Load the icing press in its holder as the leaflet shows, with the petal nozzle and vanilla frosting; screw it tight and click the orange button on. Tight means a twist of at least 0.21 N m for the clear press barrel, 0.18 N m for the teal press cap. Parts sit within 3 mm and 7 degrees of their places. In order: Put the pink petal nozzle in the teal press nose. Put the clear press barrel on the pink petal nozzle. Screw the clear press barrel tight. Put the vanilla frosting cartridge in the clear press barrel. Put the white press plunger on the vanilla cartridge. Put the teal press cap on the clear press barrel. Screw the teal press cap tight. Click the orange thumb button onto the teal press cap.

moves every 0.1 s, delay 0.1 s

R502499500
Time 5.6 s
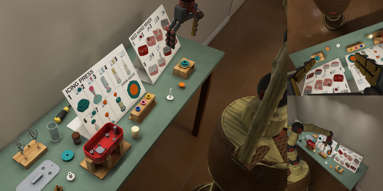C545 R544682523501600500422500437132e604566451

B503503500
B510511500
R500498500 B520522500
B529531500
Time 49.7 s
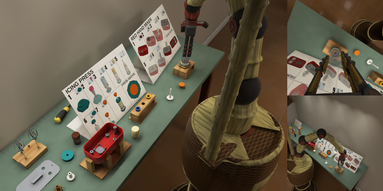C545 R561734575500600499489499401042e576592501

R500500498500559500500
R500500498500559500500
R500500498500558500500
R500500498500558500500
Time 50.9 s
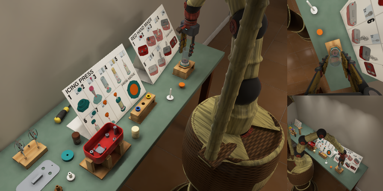C545 R561735575500600500441500581043e576592501

R500499498500550500500
R500499499500537501500
hold
R500499498500507500500
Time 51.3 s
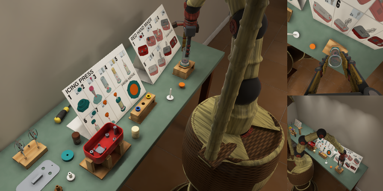C545 R561735575500600500503500600043e576592501

hold
hold
R500499498500510500500
R500499498500517500500
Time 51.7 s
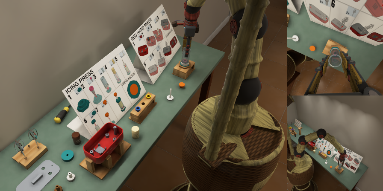C545 R561735575500600500508500600043e576592501

R500499499500515500500
hold
R500498499
hold
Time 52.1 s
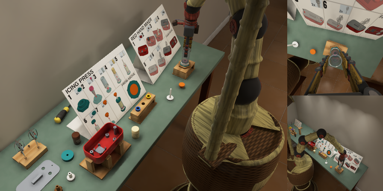C545 R561735575500600500523500597043e576592501

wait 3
R501498498
hold
hold
R500498498500525500500
R500498498500544500500
R501498498500538500500
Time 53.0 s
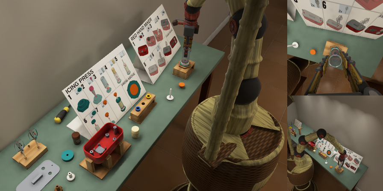C545 R561735575500600500531500595043e576592501

R500498498501518500500
hold
hold
R500498499500501500500
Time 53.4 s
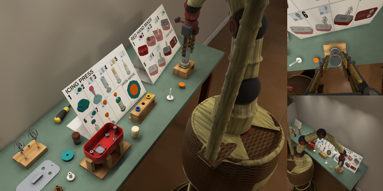C545 R561735575500600500561500579043e576592501

hold
hold
R500498498500501500515
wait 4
R500498499
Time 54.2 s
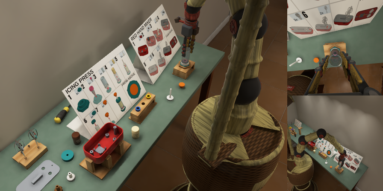C545 R561735575500600500561500579046e576592501

hold
hold
hold
hold
R500484498
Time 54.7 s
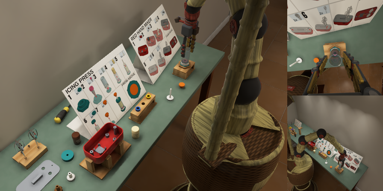C545 R561735575500600500562500579058e576592501

R500470497
R497462494500499500500
R493467485500497500500
R483476470500495500500
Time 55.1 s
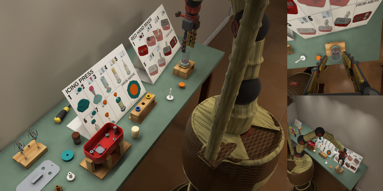C545 R561725574500600500561500579058e577588496

R473485454500493500500
R467494442499491500500
R465500439500490500500
R466505438499489500500
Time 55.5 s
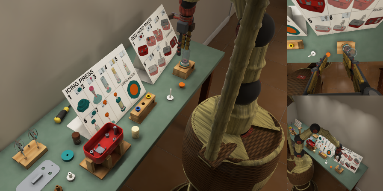C545 R550720556500600501552499585058e574580483

R466508438499489500500
R466509439499488500500
R466511439499487501500
R465511439499486501500
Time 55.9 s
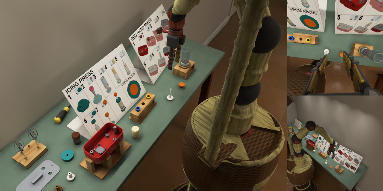C545 R536723532501600501538499592058e570577471

R466511439499486501500
R466510439499487501500
R466510439499487501500
R466511439498487501500
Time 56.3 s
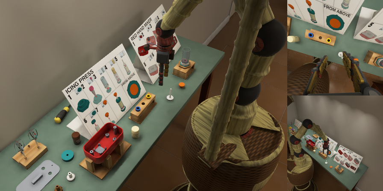C545 R522728508501600501520498598058e566576461

R466511440498487501500
R466512440498488501500
R466513440499488501500
R466515440499489501500
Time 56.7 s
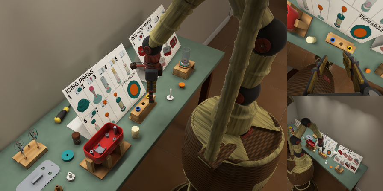C545 R508733485501600501503499600058e559577454

R467516440498489502500
R469519444498491502500
R474521451498492501500
R482523467499495501500
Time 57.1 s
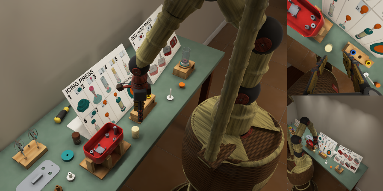C545 R495740462501600501489499599058e549580447

R491521483499497501500
R498513495
R501504499
hold
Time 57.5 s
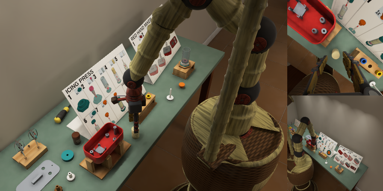C545 R491747455501600501485499599058e540586445

hold
hold
hold
hold
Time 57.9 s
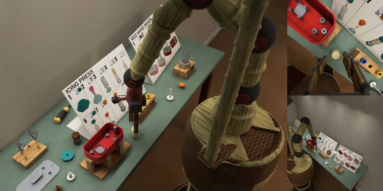C545 R491747455500600501485499599058e540586445

R502499501
R502499501
hold
hold
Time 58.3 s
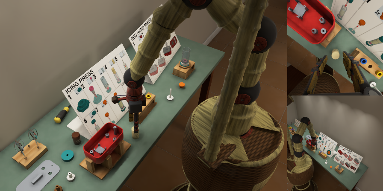C545 R491748456500600501485500599058e540586445

R502503500
R502509501
R503513501
R502514501
R502511500
